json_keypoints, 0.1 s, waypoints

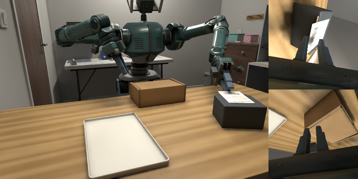R 530 -245 142, 21 39 -90, -88 47 0, 14. L 720 96 86, 82 -34 -47, 44 -18 88, 22. Base. Camera 1252 -401 288, -92 25 -29, 26 96 -2
{"right": {"points": [504.0, -291.7, 250.0, 544.6, -253.1, 142.6, 514.6, -237.0, 142.4]}, "left": {"points": [622.1, 136.4, 143.1, 729.0, 92.3, 104.9, 710.8, 99.8, 68.1]}, "base": [0.0, 0.0, 0.000]}

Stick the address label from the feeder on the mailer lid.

{"right": {"points": [503.7, -291.0, 249.9, 544.3, -252.8, 142.3, 514.2, -236.8, 142.0]}, "left": {"points": [619.0, 137.5, 148.0, 723.5, 94.6, 104.7, 710.3, 99.8, 78.2]}, "base": [0.0, -0.3, 0.000]}
